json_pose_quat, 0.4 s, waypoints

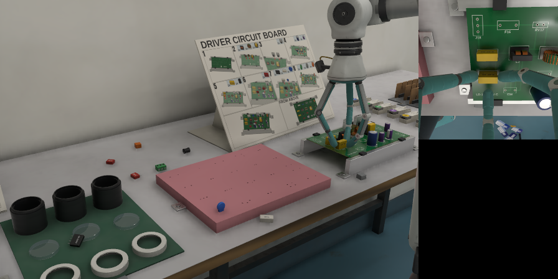R 246 -553 56, -9 7 -99, -83 -55 4, 26, tips 0 -22 199, 18 11 199, -12 7 198. Base. Camera 47 425 457, 46 -80 -38, -87 -50 0
{"arm": {"position": [0.246, -0.553, 0.056], "rotation": [0.007, -0.879, 0.473, 0.056], "gripper": 0.026, "thumb": [0.000, -0.022, 0.199], "index": [0.018, 0.011, 0.199], "middle": [-0.012, 0.007, 0.198]}, "base": [0.000, 0.000, 0.000]}

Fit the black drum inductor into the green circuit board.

{"arm": {"gripper": 0.038, "thumb": [0.000, -0.026, 0.199], "index": [0.022, 0.013, 0.199], "middle": [-0.021, 0.012, 0.199]}}
